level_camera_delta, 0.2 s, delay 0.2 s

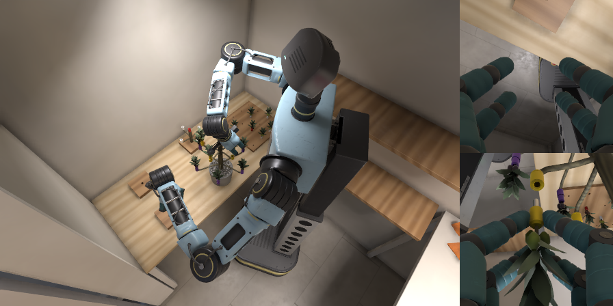R 30 838 594, 33 91 26, -62 0 78, 7, tips 19 -11 130, 19 12 131, -19 4 129, -19 -7 129. L -217 957 394, 0 100 0, 31 0 95, 39, tips 19 28 131, 19 -28 131, -19 -28 131, -19 28 131. Base. Camera 1201, 1 83 56, 100 -1 0

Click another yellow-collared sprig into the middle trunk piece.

R500519501500500500493t500508496i500486493m500490495r500510495 L500500500500500500501t500500500i500500501m500500501r500500500 B500500500
